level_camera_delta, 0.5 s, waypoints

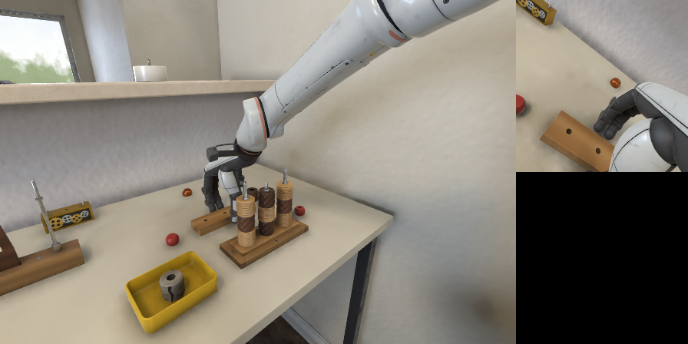R -93 332 579, 0 100 0, -65 0 76, 62, tips 21 24 176, 34 108 178, 9 108 178, -14 57 94, -30 56 84. Base. Camera 360, 0 36 93, 100 1 0

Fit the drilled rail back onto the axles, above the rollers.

R500504500501500500492t501505500i499496500m500495500r500500500l500500500 B500500500
